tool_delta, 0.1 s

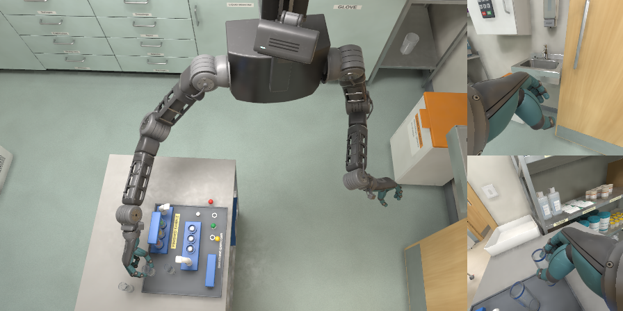R -377 1437 197, 59 65 -48, -63 -1 -77, 24, tips 15 26 124, 23 65 126, 6 66 125, -11 43 55. L 594 1476 472, 40 81 -43, -85 16 -50, 41, tips 15 -19 124, 24 -75 125, 6 -75 125, -10 -40 66. Camera 1570, -3 91 42, 100 3 0

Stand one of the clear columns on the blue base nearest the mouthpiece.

R533481468497499504485t500511498i499494499m500495499r500500500 L500500500500500500499t500500500i500499500m500500500r500500500
